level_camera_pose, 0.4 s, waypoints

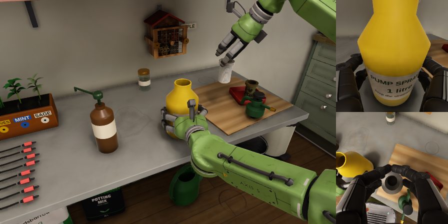R 179 252 697, -43 85 31, 59 0 81, 0, tips 19 -7 143, 18 5 142, -18 29 146, -18 -29 146. L 41 406 599, -19 20 96, 98 0 20, 91, tips 19 55 147, 18 -52 147, -18 -52 147, -18 54 147. Base. Camera 479, 0 56 83, 100 0 0
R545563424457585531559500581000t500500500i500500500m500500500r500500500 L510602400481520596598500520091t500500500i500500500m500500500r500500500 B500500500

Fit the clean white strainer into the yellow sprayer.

R528550414452585524545500589009t500494502i500508503m500498500r500502500 L510602400481520596598500520076t500467497i499554486m499555486r499440485
